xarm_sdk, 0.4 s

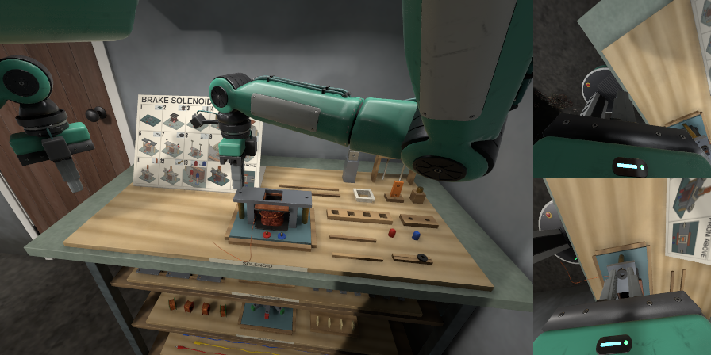R 443 -141 140, 0 0 -100, 99 -16 0, 19. L 378 195 177, 1 -1 -100, 64 -77 1, 0. Base. Camera -66 -195 448, 86 -2 -50, -3 -100 0
right.set_servo_cartesian([443.2, -141.3, 140.2, -180.0, 0.3, 80.7])
right.set_gripper_position(144)
left.set_servo_cartesian([377.7, 195.2, 176.7, 179.5, -0.1, 39.5])
left.set_gripper_position(0)
base.move(0.0, 0.0, 0.0)

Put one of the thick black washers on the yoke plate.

right.set_servo_cartesian([442.1, -142.0, 131.4, -180.0, 0.1, 80.8])
right.set_gripper_position(0)
left.set_servo_cartesian([377.2, 194.4, 177.0, 179.5, -0.2, 39.5])
